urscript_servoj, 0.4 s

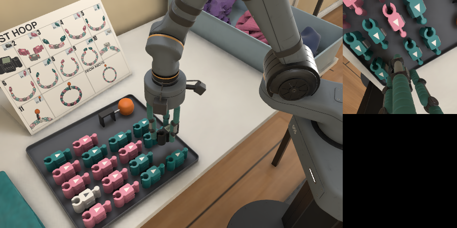R joints 24 -15 24 133 -6 27 -65, 475 -101 90, 0 1 -100, 75 -66 0, 42. Torso joints 738. Base. Camera 493 463 766, -4 -68 -73, -100 3 3
servoj([0.4137, -0.2664, 0.4139, 2.3139, -0.1071, 0.4780, -1.1310])
rq_move(171)
set_torso([0.738])
set_base([0.000, 0.000, 0.0000])

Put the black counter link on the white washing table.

servoj([0.5626, -0.2638, 0.2272, 2.4898, -0.1102, 0.4920, -1.2965])
rq_move(195)
set_base([0.000, 0.000, 0.0005])
